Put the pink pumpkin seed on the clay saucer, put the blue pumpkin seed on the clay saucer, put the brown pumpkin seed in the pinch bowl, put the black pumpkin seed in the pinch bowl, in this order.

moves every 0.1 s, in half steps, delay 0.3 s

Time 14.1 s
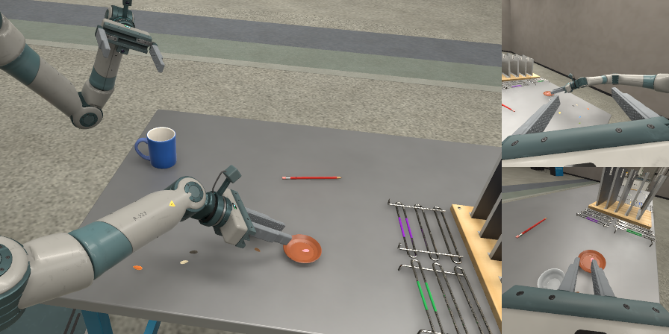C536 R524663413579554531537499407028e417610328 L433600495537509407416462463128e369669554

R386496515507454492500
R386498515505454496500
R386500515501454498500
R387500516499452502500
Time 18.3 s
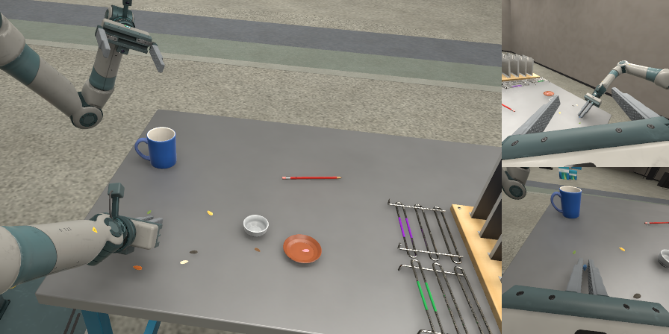C536 R452673428519558579597500477009e412579315 L433600495537509408416462463128e369669554

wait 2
R503488499500502500500
R508474498500508500500
R532458494500520500500
R554452488500532500500
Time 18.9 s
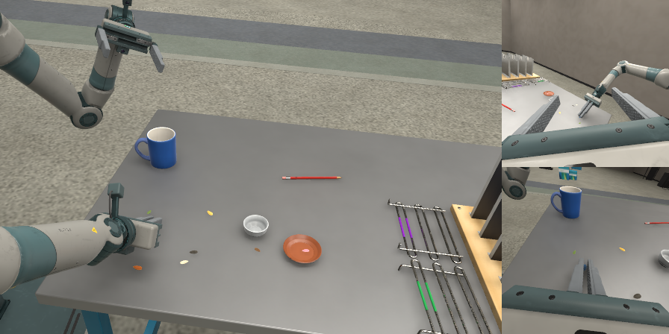C536 R452673428519558579597500477009e412579315 L433600495537509408416462463128e369669554

R580458483500542500500
R595468478500546500500
R606478475500548500500
R610486473500548500500
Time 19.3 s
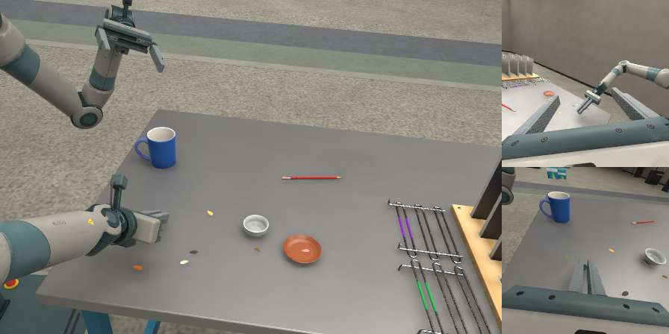C536 R460666427531558575592500462009e410579312 L433600495537509407416462463128e369669554

R610490473499550497500e505560510
R610492473499550497500e512560519
R610494473499550497500e518556527
R612494474501550498500e525550536
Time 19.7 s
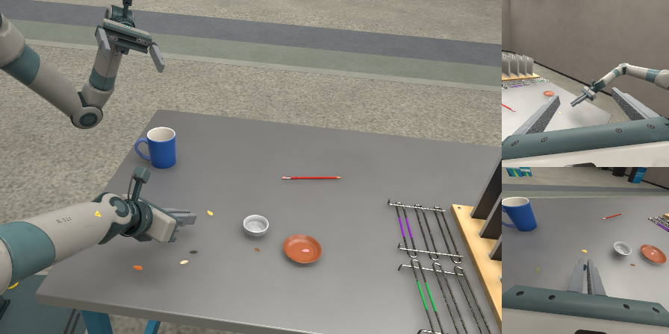C536 R479663422550559564578501438009e410585312 L433600495537509408416462463128e369669554

R609496475500550500500
R609498475500550500500
R609498475498550499500
R609498475499550497500
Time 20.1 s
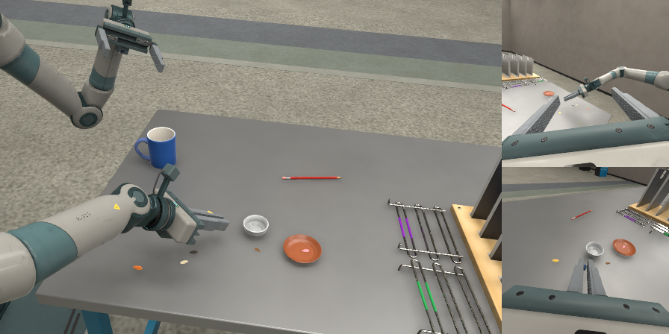C536 R498662418566559546557500418009e413593317 L433600495537509408416462462128e369669554

R606500475499550497500
R602502475499548497500
R589504481498538499500
R572506485500528500500
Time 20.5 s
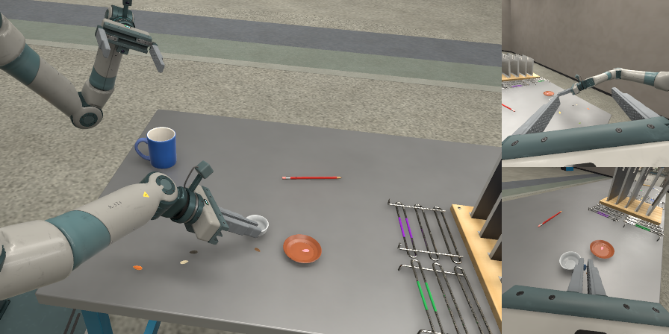C536 R517663413577559526532500405009e420598327 L433600495537509408416462462128e369669554

R550508491500516500500
R531508495
R514504497
hold
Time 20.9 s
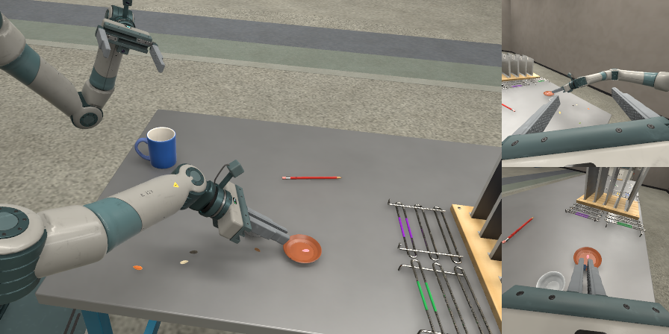C536 R530664410580559511513500401009e426600338 L433600495537509408416462463128e369669554

hold
hold
R507508500
R514516499
R521526501
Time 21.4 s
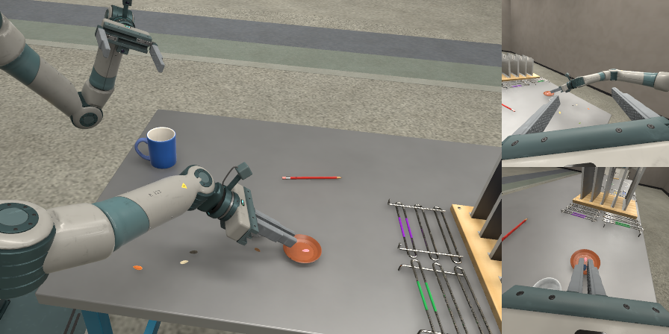C536 R532665410580559510512500401009e427601339 L433600495537509408416462463128e369669554

R522528499498502499500
R518524501
R512518500
R507508500
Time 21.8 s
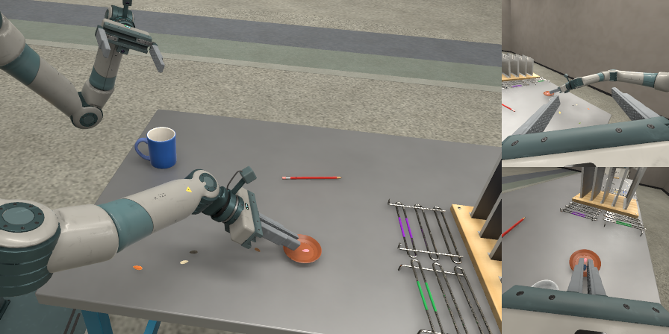C536 R536669410580559510512500401009e427603342 L433600495537509408416462463128e369669554

R503504499500500500504
hold
hold
hold
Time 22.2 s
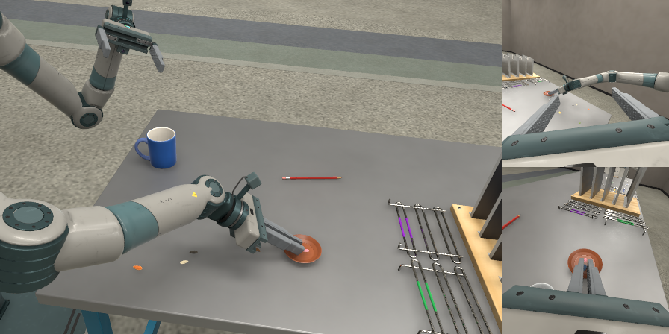C536 R538671410580559509512499401013e428604345 L433600495537509407416462463128e369669554

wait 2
R496484500
R494472499
R489462498501506503500
R486462496500516507500
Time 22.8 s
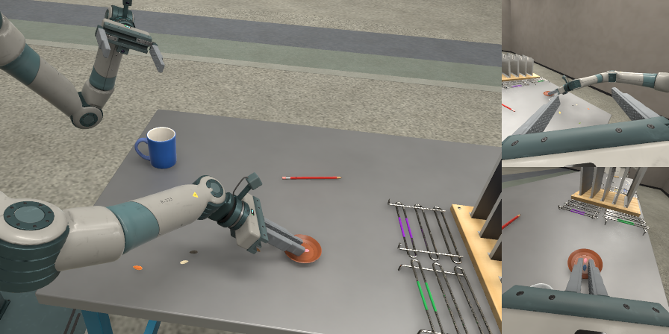C536 R538671410580559509512499401013e428604345 L433600495537509407416462463128e369669554

R478468498501526514500
R469476498500534519515
R461484500500538523500
R456492499502540524500
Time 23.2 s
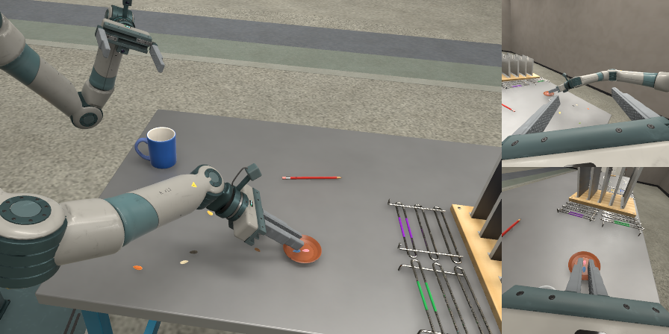C536 R536665410579562504505500400013e429600345 L433600495537509407416462463128e369669554

R456496499503542525500
R454500498504542524500
R454500498507542523500
R454500498507542523500
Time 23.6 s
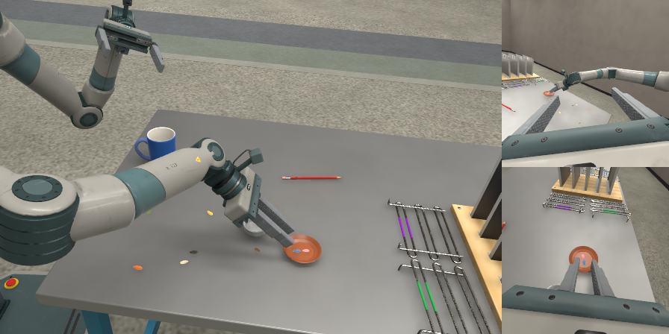C536 R529664410568572488482501402028e432597352 L433600495537509407416462463128e369669554

R454502498508540521500
R454504498510540522500
R458512496511540521500
R465520495512540519500
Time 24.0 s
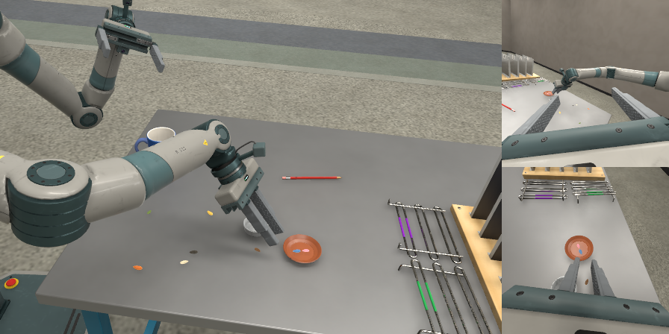C536 R522664410554581476458501409028e435596359 L433600495537509407416462463128e369669554

R474524496510532515500
R485524498509526512500
R493520496505516508500
R495516497
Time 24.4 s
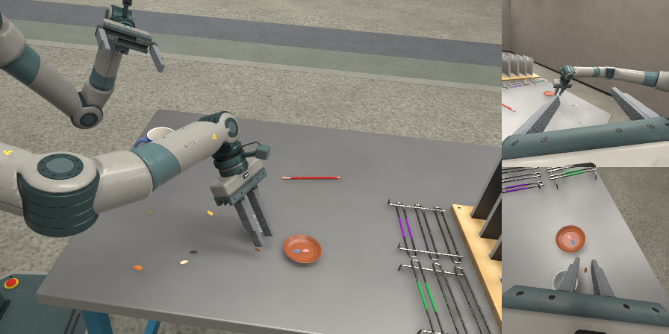C536 R516667410538588471439501421028e436598364 L433600495537509408416462463128e369669554

R498510496502504501500
hold
hold
hold
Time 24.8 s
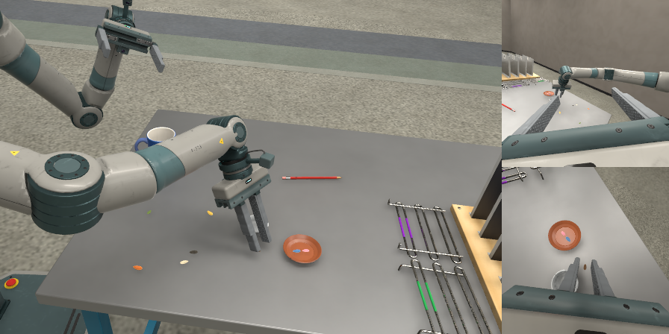C536 R515670409533590471433500425028e436599366 L433600495537509408416462463128e369669554

R497498498500498500497
R497500498500494500496
R498504499500490500500
R499508497500488500497e500498496
R499510497500486500500
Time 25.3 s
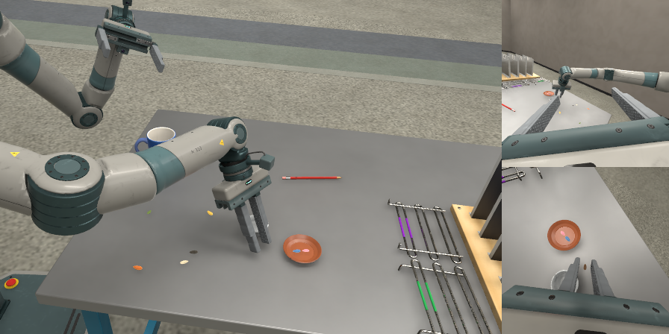C536 R515671409533590471433500425024e436600366 L433600495537509407416462463128e369669554

R499508497500490500497
R498508499
R498506499500498500497
R497506498
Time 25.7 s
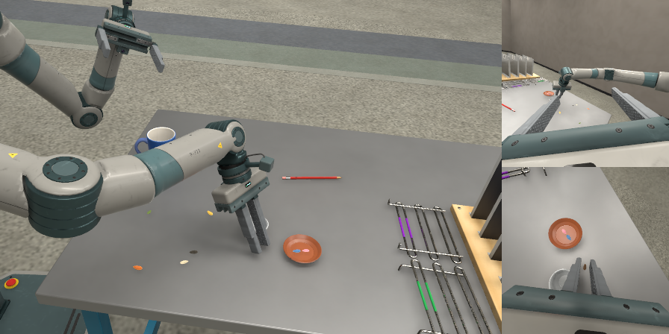C536 R515672409534590473438500422021e435599364 L433600495537509407416462463128e369669554

R497506498
hold
R498504499
R498504499500500500497
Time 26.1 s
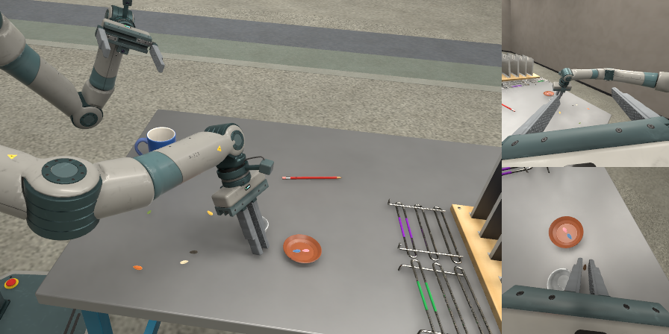C536 R515674409535590474440500420015e435600364 L433600495537509407416462463128e369669554

R498498499
hold
R498498499500500500497
hold
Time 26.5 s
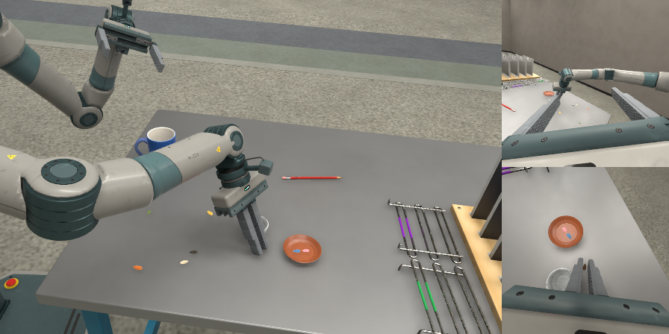C536 R515674409535590474440500420012e435600364 L433600495537509407416462463128e369669554

R498498499500500500497
hold
hold
hold
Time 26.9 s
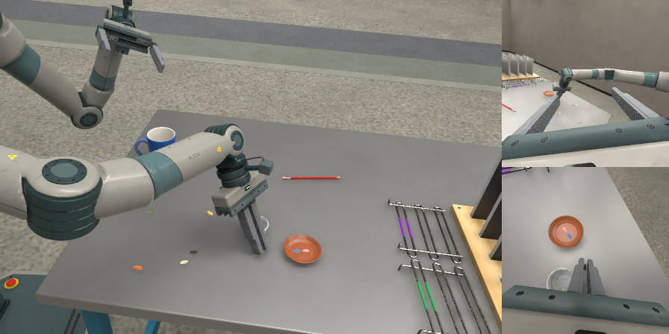C536 R515674409535590474440500420007e435600364 L433600495537509407416462463128e369669554

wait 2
R497488498501498498500
R496476500499496497500
R494454506495488492500
R488436516493480489500
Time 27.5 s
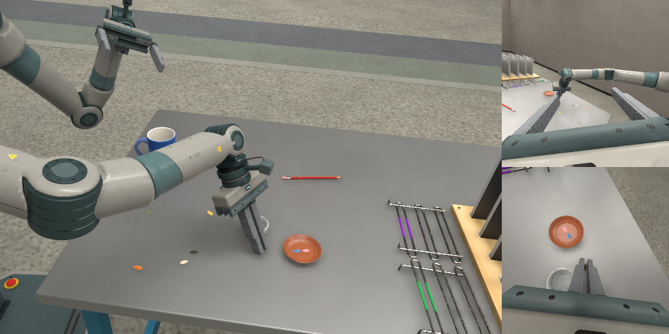C536 R515674409535590474440500420007e435600364 L433600495537509407416462463128e369669554

R478426536490474485500
R467430555491470483500
R459452571492468481500
R458474573492470481500
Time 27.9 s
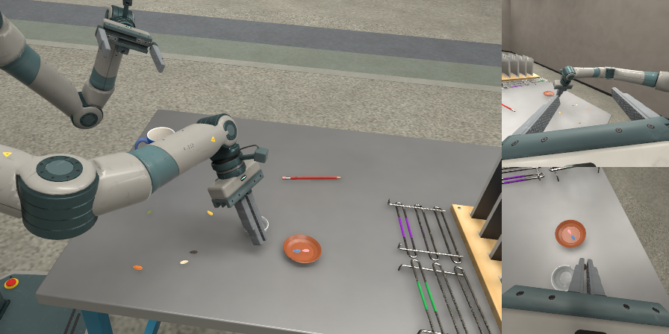C536 R514664412543587474448500414007e435595360 L433600495537509407416462463128e369669554

R466500561495474485500
R478514545495482490500
R490520524499488495500
R498516511499494497500
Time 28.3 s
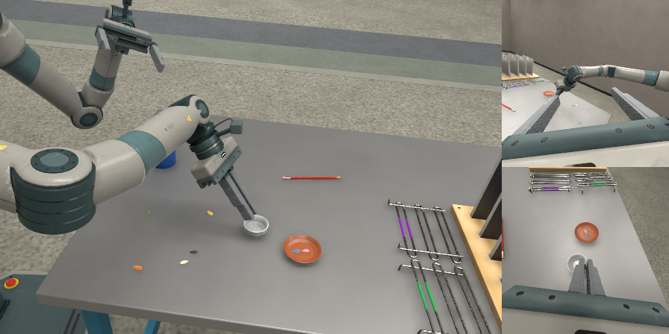C536 R508659424556580479465501407007e435594361 L433600495537509407416462463128e369669554

hold
hold
hold
R505508496
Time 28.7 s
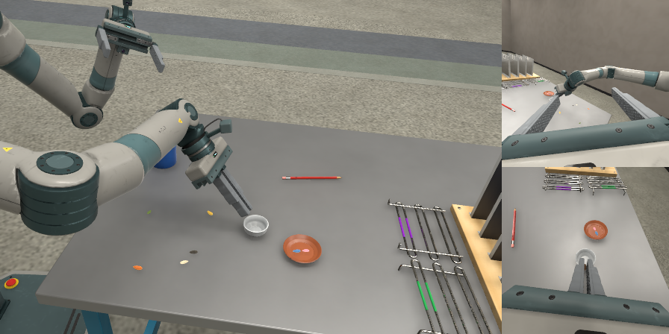C536 R507662427559579481469500405007e435595362 L433600495537509407416462463128e369669554

R513518494
R521530492
R525534489
R522532490
R520526491
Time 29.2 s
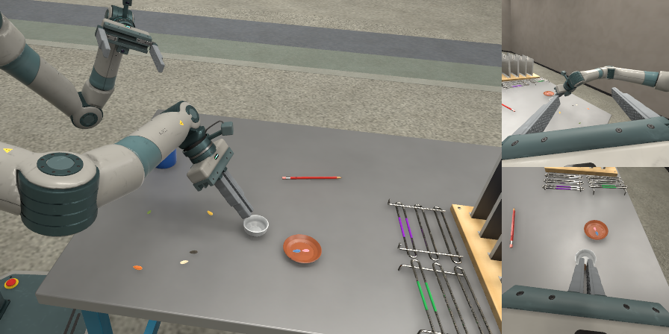C536 R508664427559579481469500405007e435597362 L433600495537509408416462463128e369669554

R513518494
R509512494
R505506496
R502504497500500500506
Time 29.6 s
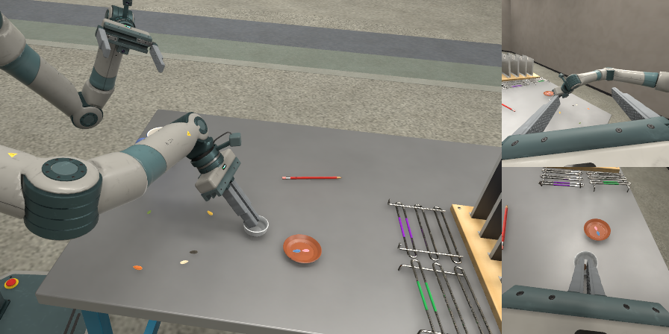C536 R513669425559579481469500405007e435600363 L433600495537509408416462463128e369669554

hold
hold
hold
hold
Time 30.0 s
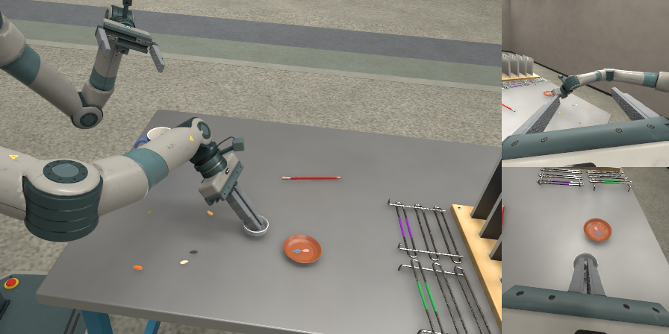C536 R514671425559579481469500405013e435601364 L433600495537509408416462463128e369669554

hold
R497486501
R494474499
R489454498499498497500
R478446494500496496500
